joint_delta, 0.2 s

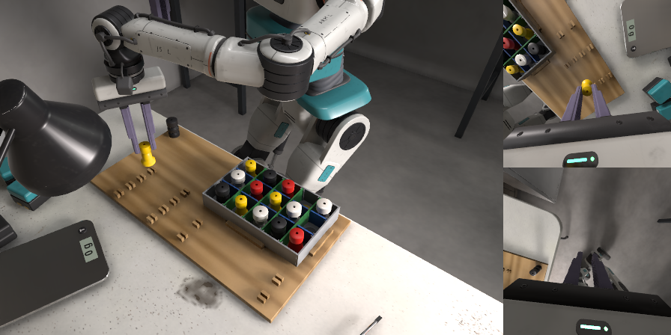R joints 88 69 -70 133 -78 103 -58, 319 -269 210, 0 0 -100, -84 -54 0, 24. L joints 86 30 -83 83 85 -94 -44, 528 153 140, 1 0 -100, 99 -12 1, 23. Torso joints 310. Base. Camera 637 828 669, -36 -64 -68, -87 49 -1

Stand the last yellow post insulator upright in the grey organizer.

R502499501500502503501500 L500616498641525493496477 T498 B500500500
